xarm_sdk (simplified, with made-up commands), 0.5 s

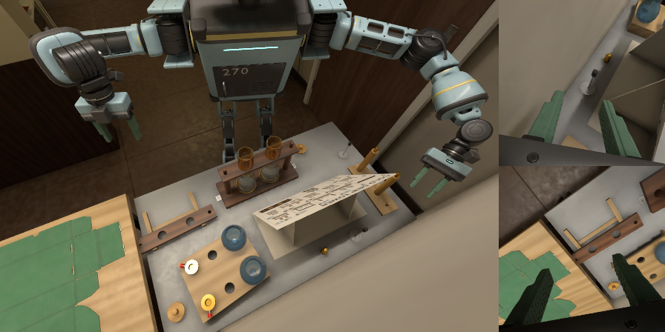R 400 -387 1099, 18 0 -98, 1 100 0, 70. L 587 490 957, 50 -59 -63, -77 -64 -1, 42. Base. Camera 837 -76 1604, -51 5 -86, 10 99 0
right.set_servo_cartesian([399.6, -386.9, 1099.1, 179.8, 10.2, 179.4])
right.set_gripper_position(540)
left.set_servo_cartesian([587.1, 490.1, 957.0, -178.9, -50.8, -51.0])
left.set_gripper_position(323)
base.move(0.0, 0.0, 0.0)

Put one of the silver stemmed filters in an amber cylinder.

right.set_servo_cartesian([399.5, -386.9, 1098.8, 179.8, 10.2, 179.4])
left.set_servo_cartesian([597.5, 472.8, 936.5, -179.0, -50.7, -50.9])
